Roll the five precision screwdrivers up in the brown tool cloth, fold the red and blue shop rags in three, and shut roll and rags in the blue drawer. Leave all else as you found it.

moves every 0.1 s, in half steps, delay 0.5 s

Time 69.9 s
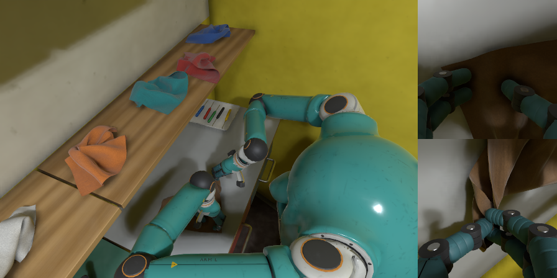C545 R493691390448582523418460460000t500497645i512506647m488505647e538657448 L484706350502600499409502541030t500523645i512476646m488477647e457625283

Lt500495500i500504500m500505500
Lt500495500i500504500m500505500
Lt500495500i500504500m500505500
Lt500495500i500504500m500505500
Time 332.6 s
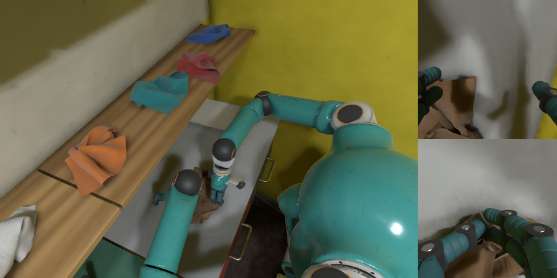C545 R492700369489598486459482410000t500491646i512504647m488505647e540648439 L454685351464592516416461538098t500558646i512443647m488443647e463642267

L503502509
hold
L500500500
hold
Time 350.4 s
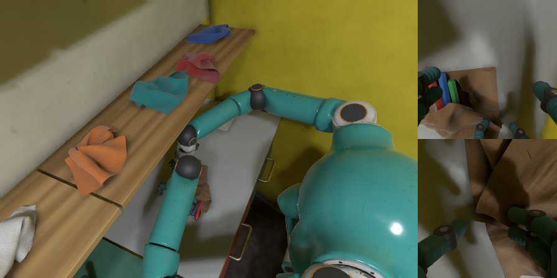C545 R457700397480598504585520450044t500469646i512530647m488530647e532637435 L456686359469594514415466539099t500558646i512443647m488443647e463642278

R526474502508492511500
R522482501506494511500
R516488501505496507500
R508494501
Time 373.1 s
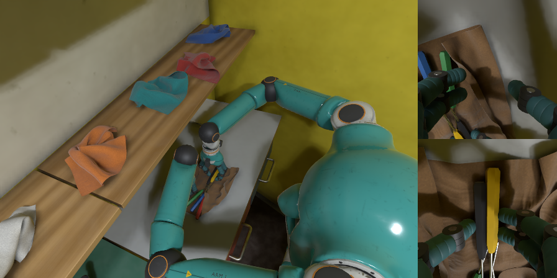C545 R487705401501600499592499461022t500479645i512519646m488518646e546638447 L459692379480595522436470570044t500531646i512470647m488470646e465643292

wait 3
R500498502
R500494502
R500490502
R500488502
R502486502
R502486502
R500486502
R500488502
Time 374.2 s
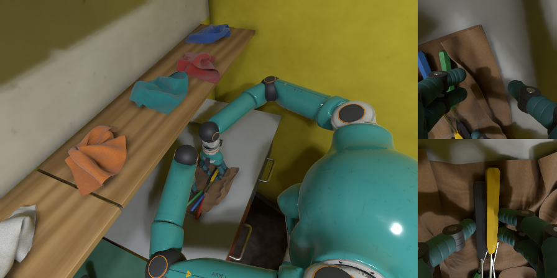C545 R487704401501600499592499461022t500479645i512518646m488517646e546637447 L459692379480595522436470570044t500531646i512470647m488470646e465643292

R500490500
R500494500
R500496500
hold
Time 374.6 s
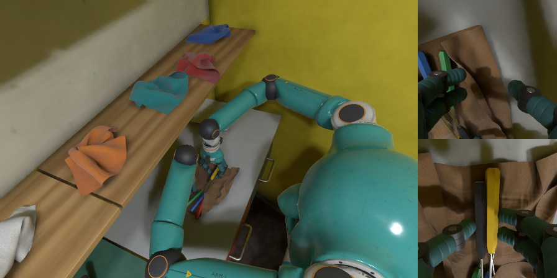C545 R488702402501600499592499461022t500479645i512518646m488517646e546636447 L459692379480595522436470570044t500531646i512470647m488470646e465643292

hold
hold
hold
hold
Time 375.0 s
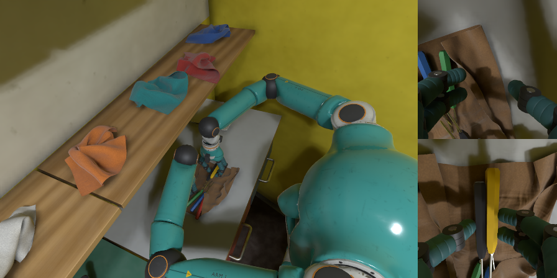C545 R488700402501600499592499461022t500479645i512518646m488517646e547635447 L459692379480595522436470570044t500531646i512470647m488470646e465643292

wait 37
R502500502 L502504502498496500500
R501500504 L503510505498494500500
R503500507 L505514507500492500500
R503500507 L507518509502490498500
R503500507 L507520509500488498500
R503500509 L507520509500488500500
R503500509 L505522507500492502500
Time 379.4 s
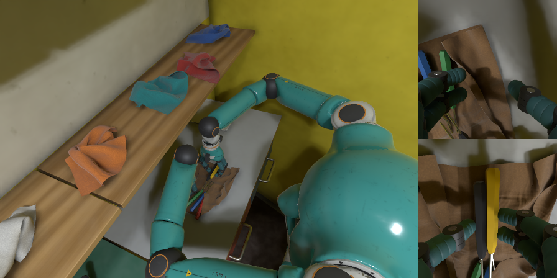C545 R488700402501600499592499461022t500479645i512518646m488517646e547635448 L460693380480596521434471570044t500531646i512470647m488470646e465643293

R503500507 L504524503500496500500
R503500505 L502520500
R501498504 L500514500
L500508500
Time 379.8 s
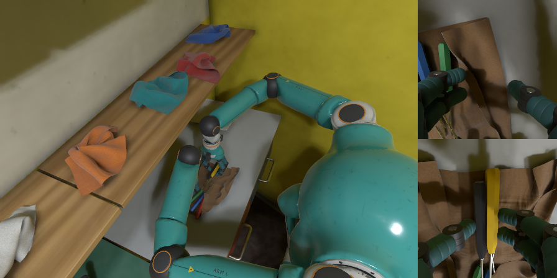C545 R488700403501600499592499461022t500479645i512518646m488517646e548635448 L461697381479596520429471564044t500531646i512470647m488470646e466645295

hold
hold
hold
hold
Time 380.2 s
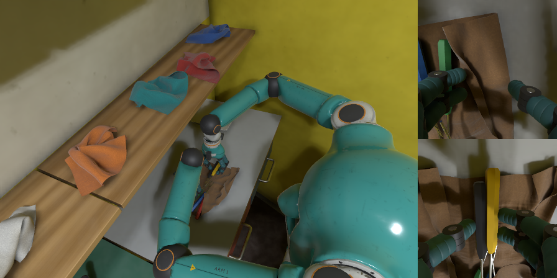C545 R489700405501600499592499461022t500479645i512518646m488517646e549635449 L462701382478596519427471562044t500531646i512470647m488470646e468648297

L500500498500496500500
L503500496500492500500
L505500495500490500500
L505500493500488500500
L505500493500484500500
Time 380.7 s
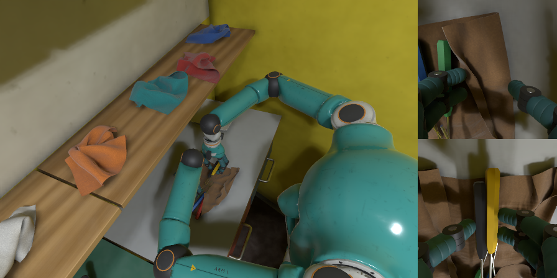C545 R489700405501600499592499461022t500479645i512518646m488517646e549634449 L462702382478596519427471562044t500531646i512470647m488470646e468648297

L505500493500484500500
L505500493500486500500
L507500493500486500500e504512501
L507500491500484500500
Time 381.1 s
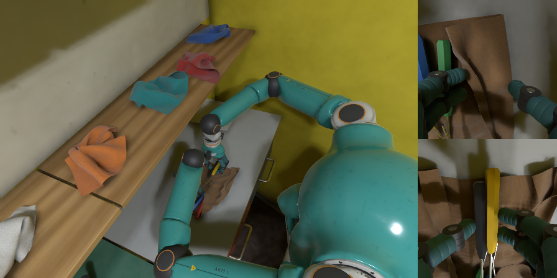C545 R489700405501600499592499461022t500479645i512518646m488517646e549634449 L462702381477596518424471559044t500531646i512470647m488470646e468648297

L507502491500484500500
L507502493500488500500i500499500
L505502495500494500500
L503502496500496500500
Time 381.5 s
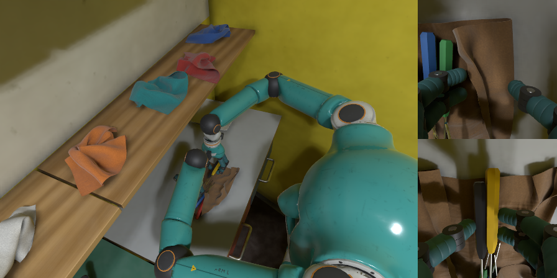C545 R489700405501600499592499461022t500479645i512518646m488517646e549634449 L463702379475596515418471550044t500531646i512470647m488470646e468649297

Li500498500
hold
Li500497500
hold
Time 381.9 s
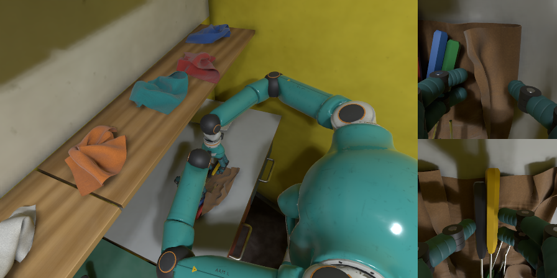C545 R489700405501600499592499461022t500479645i512518646m488517646e549635449 L465702378474596513414471541043t500531646i512471647m488470646e469651297

Li500496501
hold
hold
hold
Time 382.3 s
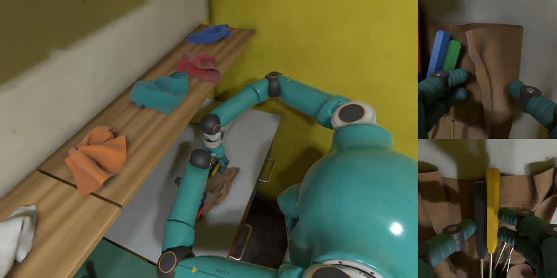C545 R489700405501600499592499461022t500479645i512518646m488517646e549635449 L465702377474596512413471540043t500531646i512472646m488470646e469651297

hold
hold
Li500496501
hold
